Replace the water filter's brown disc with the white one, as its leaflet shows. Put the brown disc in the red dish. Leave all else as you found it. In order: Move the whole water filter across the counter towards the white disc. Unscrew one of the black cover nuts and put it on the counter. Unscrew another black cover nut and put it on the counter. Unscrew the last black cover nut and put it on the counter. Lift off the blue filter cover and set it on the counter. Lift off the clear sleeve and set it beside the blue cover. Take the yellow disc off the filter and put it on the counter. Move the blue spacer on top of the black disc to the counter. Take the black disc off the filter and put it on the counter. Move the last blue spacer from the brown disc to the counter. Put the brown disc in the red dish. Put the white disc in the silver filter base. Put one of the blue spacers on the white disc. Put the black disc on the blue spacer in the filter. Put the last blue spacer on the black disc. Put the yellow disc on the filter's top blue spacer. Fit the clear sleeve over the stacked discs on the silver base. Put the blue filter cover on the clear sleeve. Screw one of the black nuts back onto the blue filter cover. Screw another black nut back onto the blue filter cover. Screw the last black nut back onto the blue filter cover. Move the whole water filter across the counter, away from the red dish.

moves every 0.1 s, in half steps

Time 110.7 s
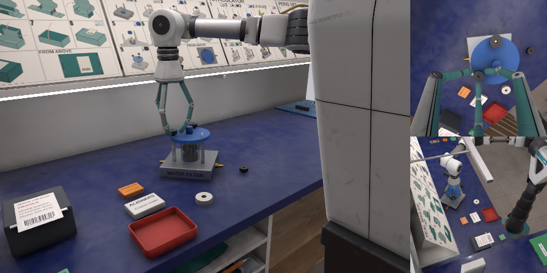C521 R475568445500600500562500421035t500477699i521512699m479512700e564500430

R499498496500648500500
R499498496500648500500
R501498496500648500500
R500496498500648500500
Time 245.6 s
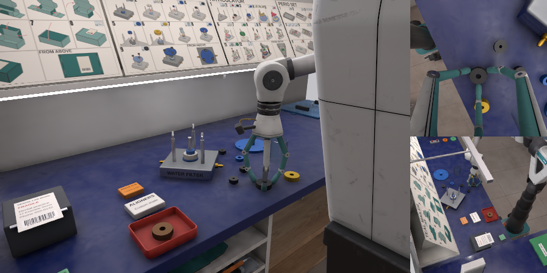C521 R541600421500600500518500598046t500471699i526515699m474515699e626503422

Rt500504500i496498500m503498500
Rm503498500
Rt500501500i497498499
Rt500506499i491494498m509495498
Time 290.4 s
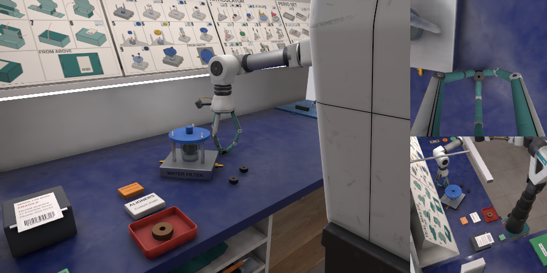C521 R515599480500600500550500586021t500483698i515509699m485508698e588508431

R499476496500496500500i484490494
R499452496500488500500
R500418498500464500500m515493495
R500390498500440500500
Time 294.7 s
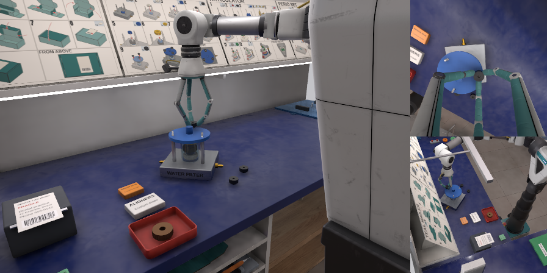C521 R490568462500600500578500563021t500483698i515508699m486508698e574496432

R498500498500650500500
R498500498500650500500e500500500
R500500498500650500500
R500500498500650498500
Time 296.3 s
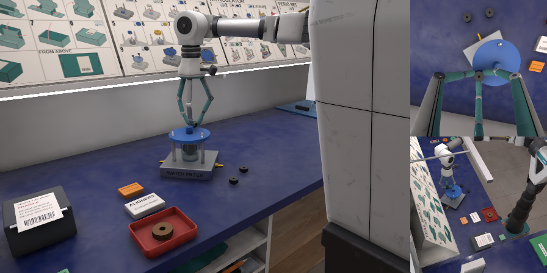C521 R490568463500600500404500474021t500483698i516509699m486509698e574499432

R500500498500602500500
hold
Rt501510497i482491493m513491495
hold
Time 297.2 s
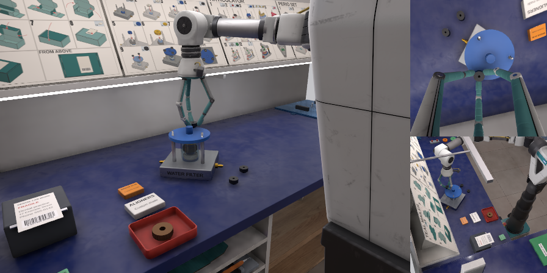C521 R490568462500600500401500517023t500483698i517509699m485509698e574499432

R499500496500458500500t500498500i502500500m499501500
R501498496500422500500t500498500i502501500m498502500
R499496496500386500500t500498500i502501500
R499496496500362500500
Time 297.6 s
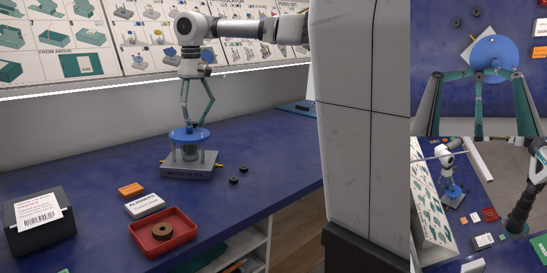C521 R490568462500600500403500477029t500480698i519510699m482510699e574499432

R499496496500352500500t500499500i501501500m499501500
R501496496500350500500t500498500m498501500
R499496496500350500500t500498501i501501500m498501501
R498496498500352500500t500498501
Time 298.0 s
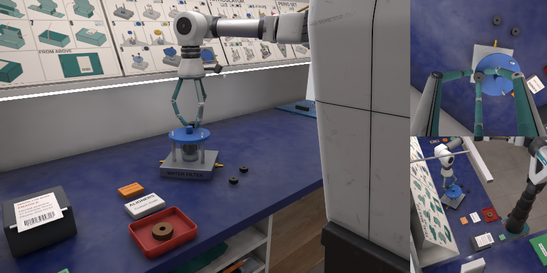C521 R490568462500600500456500410032t500478699i520511699m481511699e574498432

R498498498500352500500
R500498498500350500500
R501498496500350500500
R501496496500350502500
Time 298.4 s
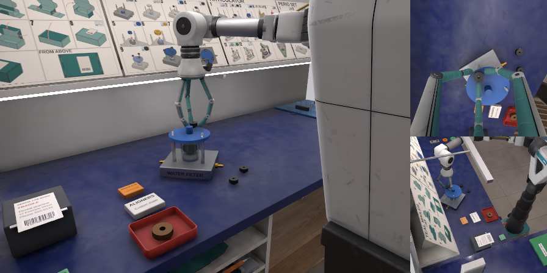C521 R490568463501600500542500409034t500477699i521511699m480512700e574497432

R499496496500350502500
R501498496500350502500
R499498496500350500500m499500500
R501498496500350500500
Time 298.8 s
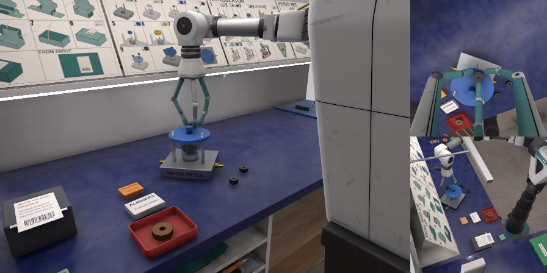C521 R490568462500600500597500476034t500477699i521511699m480512700e574497432

R498496498500350500500
R500496498500350500500
R500496498500352502500
R501498496500352502500
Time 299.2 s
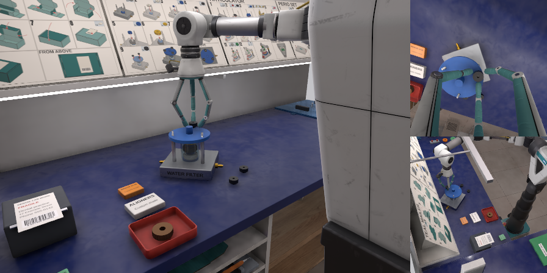C521 R490568462500600500580500561035t500477699i521511699m479512700e574496432

R501498496500350500500
R499498496502350500500
R498496498500350500500
R499498496500350500500
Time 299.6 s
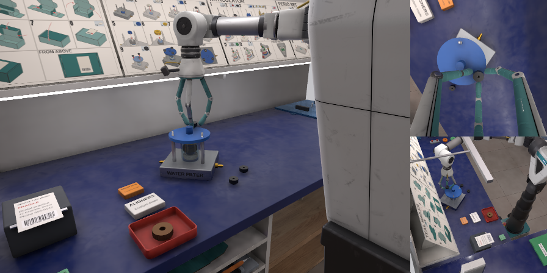C521 R490568462500600500503500600035t500477699i521511699m479512700e574496432

R500498498500358500500
R501498496500400500500
R501496496500448500500
hold
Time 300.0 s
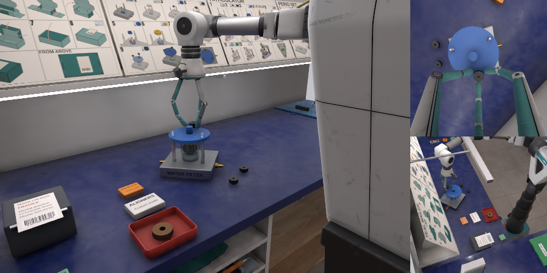C521 R490568462500600500441500581035t500477699i521511699m479512700e574495432

hold
hold
Rt500503500i498499500m503499500
R498498498500504500500t500505500i496498500m505498500
R498498498500506500500t500505500m505498500
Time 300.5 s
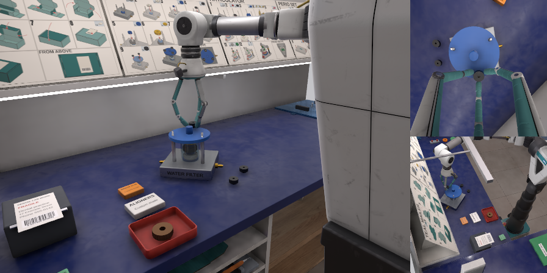C521 R490568462500600500441500581028t500480699i518510699m483510700e574495432

R498498498500510500500t500505500i496498500m504497500
R501498496500510500500t500501500i496498500m504497500
R501498496500512500500t500499500i496498500m504497500
R499498496500520500500t500504499i497498499m504498499
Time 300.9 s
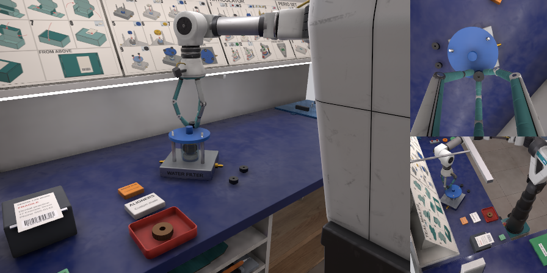C521 R490568462500600500446500584024t500480700i516509700m485509700e574495432

R499498496500560500500t500510497i490495496m510494496e500496500
R499498496500602500500t500515495i484492494m516490493
R498496498502634500500t500515495i483491494m517489493
R498496498502646500500i483491493
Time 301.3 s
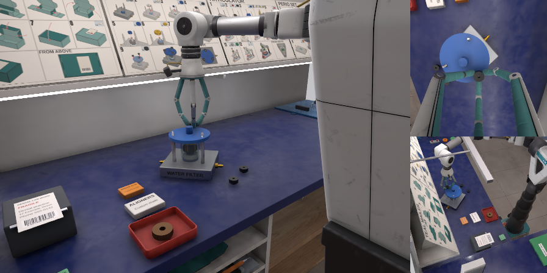C521 R490568462500600500502500600021t500483699i515508699m486508699e574495432

R498496498502650500500
R500496498500650500500
R500496498500650500500i484491494
R500496498500650500500
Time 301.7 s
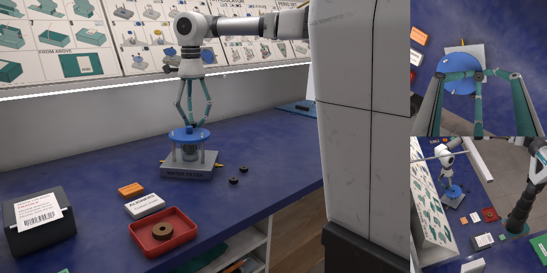C521 R490568462500600500579500561021t500483699i515508699m486508699e574495432

R500496498500650500500
R500496498500650500500
R500496500500650500500
R500496498500650498500
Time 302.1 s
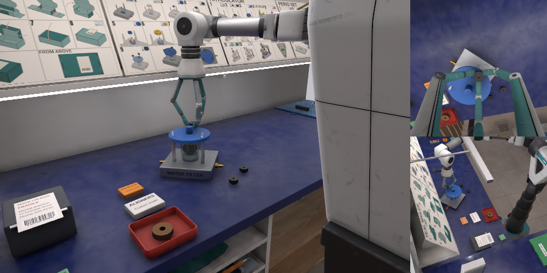C521 R490568462500600499599500487021t500483699i515509699m486508700e574496432

R500496498500650498500
R500496498500650498500
R502496498502650500500
R502494498502650500500
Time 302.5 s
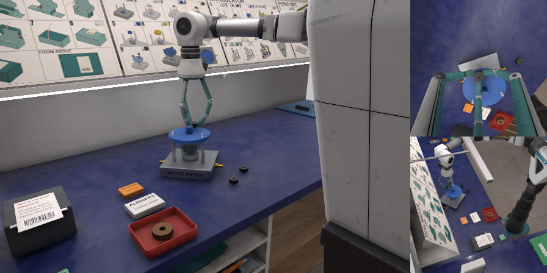C521 R490568462500600500542500409021t500483699i515509699m485508700e574497432

R502494498500650500500
R500496498500650500500t500513496i484489494m518490493
R501496496500650498500e496498499
R501494496500650498500
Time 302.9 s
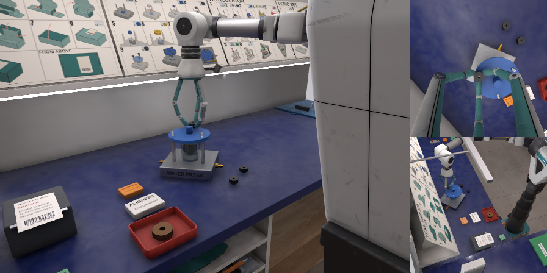C521 R490568463500600500456500410021t500483699i516509699m486509700e574498432

R501494496500650500500
R501494496500650500500
R501494496500650500500
R501494496500642500500
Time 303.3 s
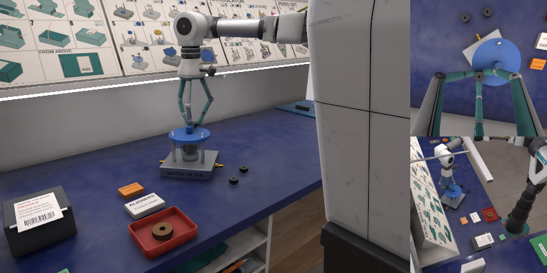C521 R490568463500600500402500478021t500483699i516508699m487509700e574498432

R501494496500600500500i482490493m516489493
R501494496500552500500
hold
hold
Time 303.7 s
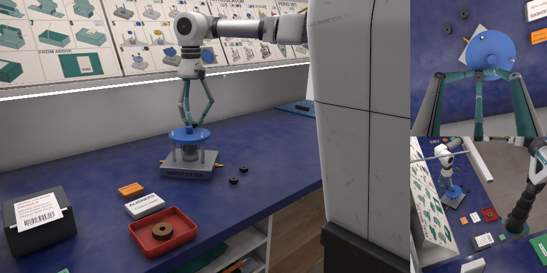C521 R490568463500600500401500511021t500483699i516508699m487509699e574499432

hold
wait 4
Ri481491493m516489493
hold
hold
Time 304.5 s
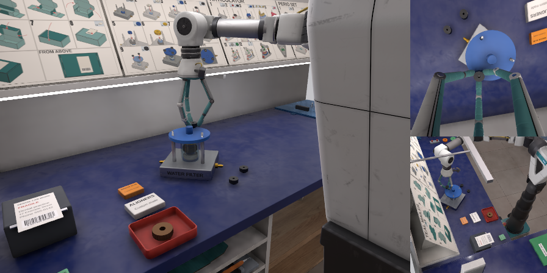C521 R490568463500600500401500511021t500483699i516509699m486509700e574499432

Rt500506499i491495497m508494497
R499492496500496500500t500499500i500499500m501500500
R499492496500486500500i501500500m499501500
R501494496500472500500t500499500i501501500m499501500
R501496496500442500500t500499500i502501500m499501500
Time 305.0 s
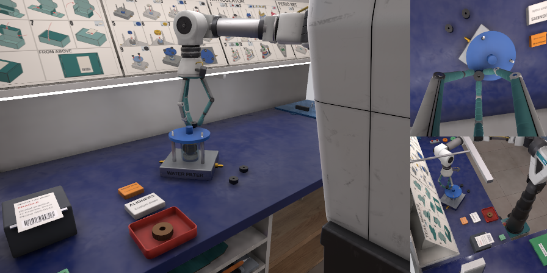C521 R490568463500600500400500504025t500481699i518509700m484510700e574498432

R501498496502404500500t500498500i502501500m498501500
R499498496502372500500t500496500i503502500m495503500
R501498496500356500500m495503499
R501498496500350500500t500497500m497501500
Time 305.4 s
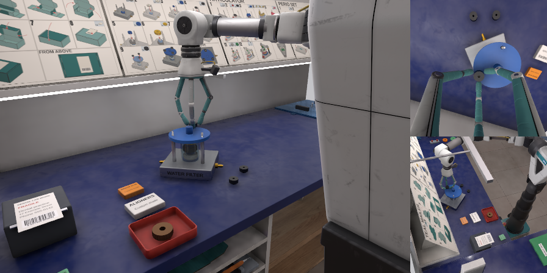C521 R490568462500600500419500442033t500478699i520511700m480512700e574498432

R501498496500350500500
R499498496500350500500m500499500
R499498496500350500500
R498498498500350500500
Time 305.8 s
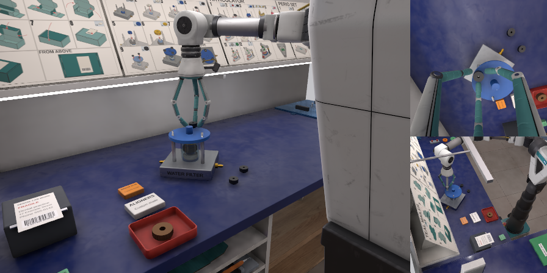C521 R490568462500600499494499400035t500476699i521512700m479512700e574497432

R500498498502350500500
R500496498502350500500
R501496496500350500500
R499496496500350500500
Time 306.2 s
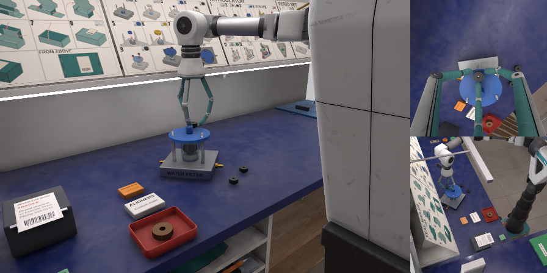C521 R490568463500600500574500433035t500476699i521512700m479512700e574497432

R499498496500352500500
R498498498500352502500
R501496496500350500500
R500496498500350500500
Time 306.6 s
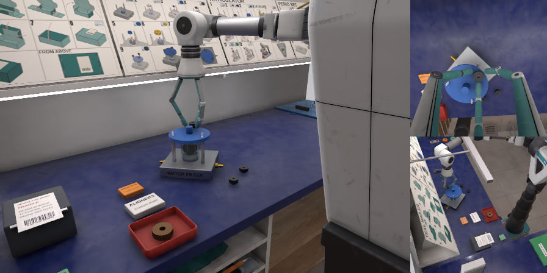C521 R490568462500600500599500516035t500476699i521512700m479512700e574496432

R501496496500350500500
R501498496500350500500
R501498496500350500500
R501498496500350500500
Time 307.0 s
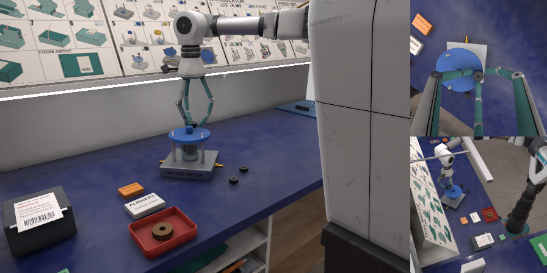C521 R490568462500600500549500587035t500476699i521512700m479512700e574495432

R498498498500352500500
R498498498500350500500
R498498498500350500500
R501496496500376500500
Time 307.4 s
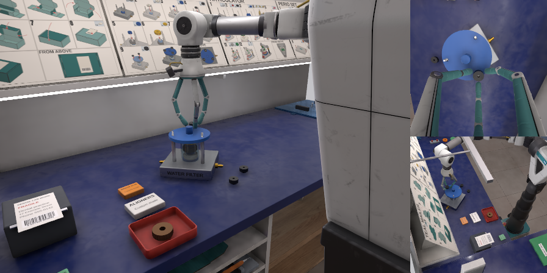C521 R490568463500600500463500593035t500476699i521512700m479512700e574495432

R501496496500426500500
R501496496500470500500
hold
hold
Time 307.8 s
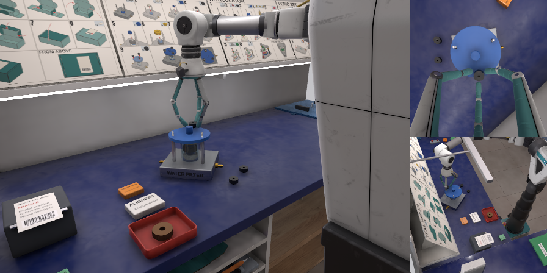C521 R490568462500600500435500576035t500476699i521512700m479512700e574495432

R499498496500500500500
R499498496500502500500t500505500i495497500m505498500
R499498496500504500500
R500496498500508500500t500505500i495497500m505498500
R500496498500510500500t500505500i495497500m505497500
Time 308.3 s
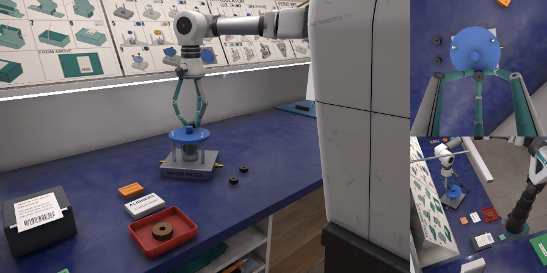C521 R490568462500600500437500577026t500481700i517509700m484510700e574495432

R500496498500512500500t500501500i499500500
R501498496500512500500t500501500i497499499m501499500
R499498496500538500500t500507498i490495496m507496497
R499498496500580500500t500512496i483491494m513492495
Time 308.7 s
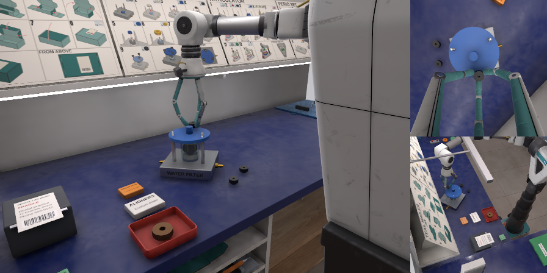C521 R490568462500600500445500583024t500481700i516508700m485509700e574495432

R498498498500622500500t500515494i480490492m517489492
R500496498500642500500t500514495m517489493e500500500
R500496498502648500500
R500496498502650498500i481492493
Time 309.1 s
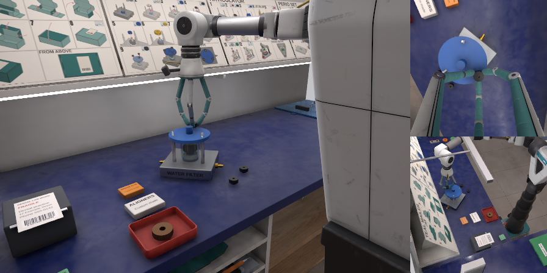C521 R490568462500600500518500598021t500482699i516507699m486509699e574495432

R500496498500650500500
R500496498500650500500
R500496498500650500500
R500496498500650500500
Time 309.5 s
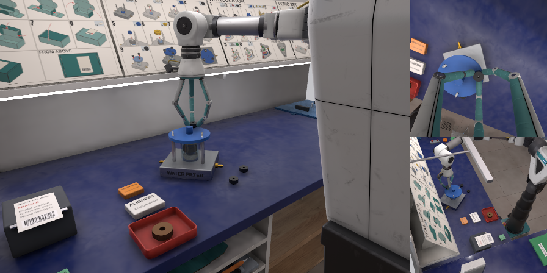C521 R490568462500600500588500548021t500483699i515507699m486509699e574496432

R500496498500650500500
R500496498500650500500i480494493m516488493
R501496496500650498500
R501496496500650498500
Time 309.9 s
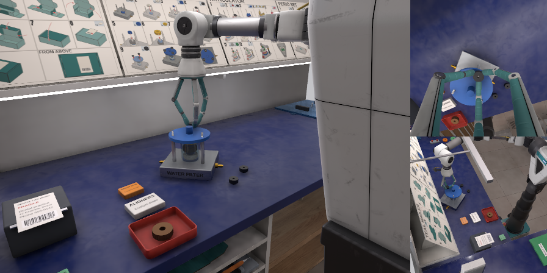C521 R490568463500600500592500461021t500483699i514508699m485509699e574497432

R501496496500650498500
R501496496500650500500
R501496496502650500500e502498500
R501496496502650500500
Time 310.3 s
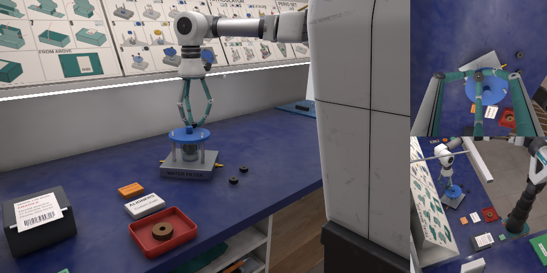C521 R490568462500600500528500404021t500483699i514508699m485509699e575497432

R499496496500650498500
R499496496500650500500
R498496498500650500500
R498496498500650500500
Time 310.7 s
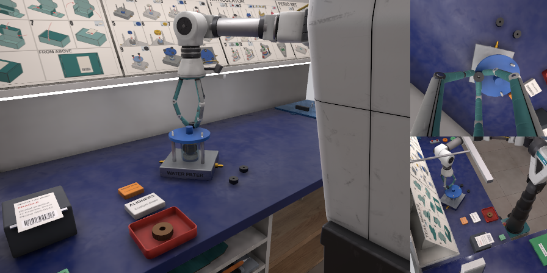C521 R490568462500600500443500418021t500483699i514508699m485509699e574497432

R498496498500650500500i482492493m518487492
R498496498500650500500
R498496498500622500500
R500496498500576500500
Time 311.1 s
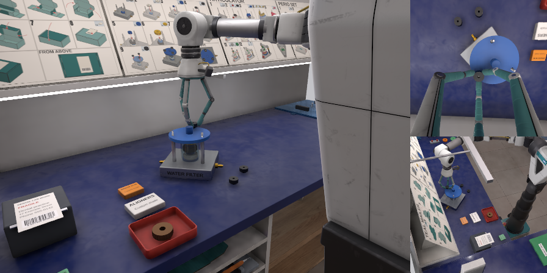C521 R490568462500600500400500491021t500483699i515507699m485509699e574499432

Ri480494493
hold
hold
hold
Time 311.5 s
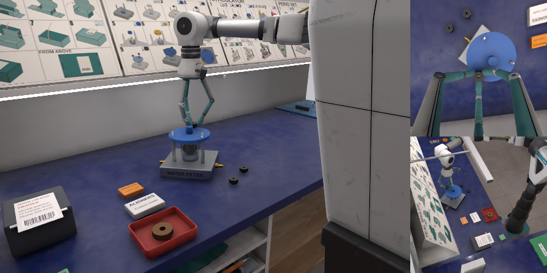C521 R490568462500600500400500505021t500483699i515508699m485509699e574499432

Rt500506498i490497497m509494497
R500496498502494500500t500499500i500499500m500500501
R500496498502484500500i501500500m499500500
R500496498500470500500t500499500i501501500m498501500
R500496498500440500500t500499500i501501500
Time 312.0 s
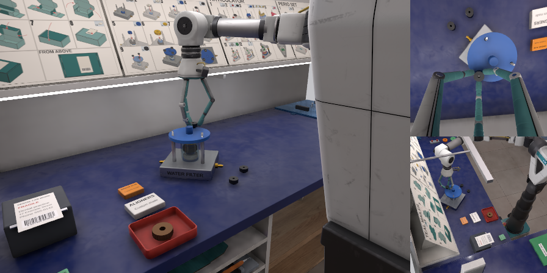C521 R490568462500600500400500497025t500481699i517509700m484510700e575499432

R499496496500404500500t500497500i501501500m498501500
R499498496500372500500t500497500i503501500m497502500
R499498496500356500500
R499498496500352500500i502501500
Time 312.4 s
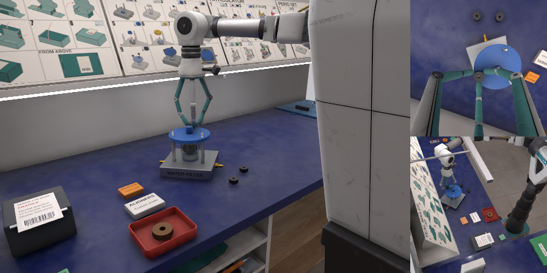C521 R490568462500600500423500436032t500478699i520510700m481512700e574498432

R499496496502350500500t500499500i501501499
R501496496502350500500m499500500
R500496498502350500500t500499501i500501500
R500498498500350500500
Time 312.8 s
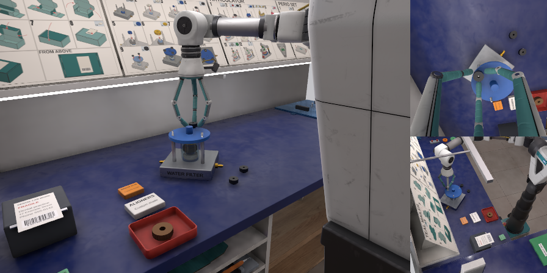C521 R490568462500600500501500400034t500477699i521511699m480512700e574497432

R498498498500350500500t500499500
R499498496500350500500
R499498496500350500500
R501498496500350500500
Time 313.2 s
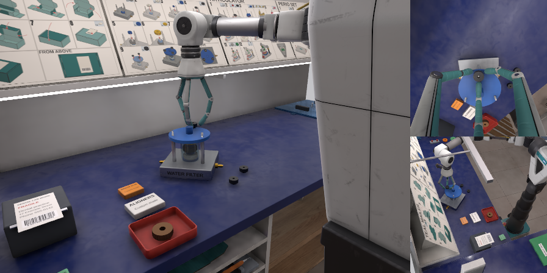C521 R490568462500600500579500439035t500476699i521512700m480512700e574497432

R501496496500350500500
R501496496500352500500
R501496496500352500500
R500498498500350500500
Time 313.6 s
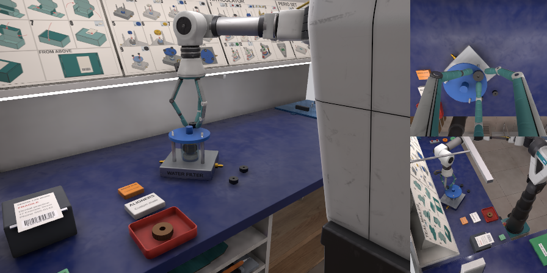C521 R490568462500600500597500523035t500476699i521512700m480512700e574496432

R498498498500350502500
R498498498500350502500
R501496496500350500500
R501496496500350500500
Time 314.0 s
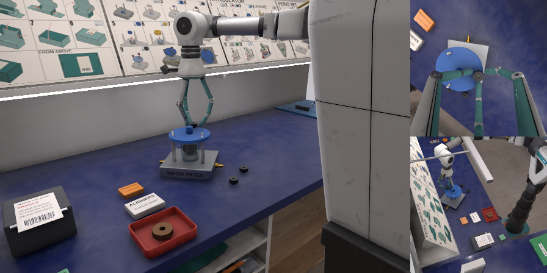C521 R490568462500600500543500590035t500476699i521512700m480512700e574496432

R501496496500350500500
R499498496500352500500
R500498498500352500500
R499498496500378500500
